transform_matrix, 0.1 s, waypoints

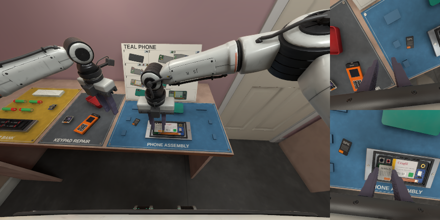R 431 31 42, 0 -1 -100, -5 -100 1, 35. L 492 251 89, 0 0 -100, -38 -93 0, 36. Base. Head 0 48. Camera 149 0 472, 67 0 -74, 0 -100 0
right matrix: 0.999 -0.051 -0.001 0.431 -0.051 -0.999 -0.006 0.031 0.000 0.006 -1.000 0.042; gripper: 0.035
left matrix: 0.925 -0.379 0.000 0.492 -0.379 -0.925 -0.003 0.251 0.001 0.002 -1.000 0.089; gripper: 0.036
base: 0.000 0.000 0.000
head: 0.001 0.838

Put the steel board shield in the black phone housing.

right matrix: 0.999 -0.052 0.000 0.429 -0.052 -0.999 -0.001 0.035 0.000 0.001 -1.000 0.036; gripper: 0.031
left matrix: 0.927 -0.374 0.000 0.492 -0.374 -0.927 -0.003 0.251 0.002 0.003 -1.000 0.089
